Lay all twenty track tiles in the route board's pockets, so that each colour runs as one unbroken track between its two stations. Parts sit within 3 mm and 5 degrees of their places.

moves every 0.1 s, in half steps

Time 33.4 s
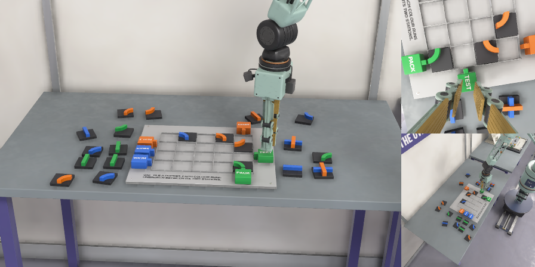C527 R552712655498600502534499594027e592525613

R582502428496468495500
R573512434496468495500
R559520447497474496500
R533518472497484496500
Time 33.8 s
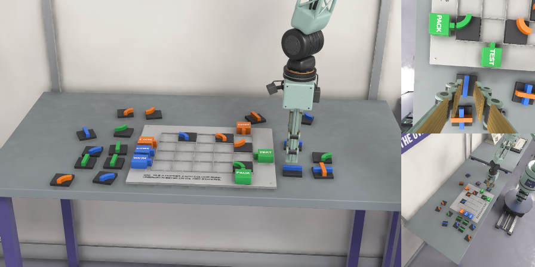C527 R566715643498600502513499599028e596520610

R512506490
hold
hold
R497522501
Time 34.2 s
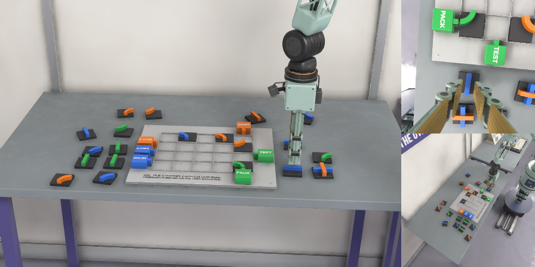C527 R566715642499600501512499599028e596520611

R497542501
R497538501
R500516500
hold
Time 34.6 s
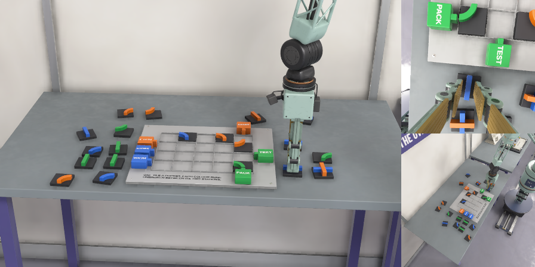C527 R566722642500600500512500599028e593526614

R500502500
hold
R500500500500500500472
hold
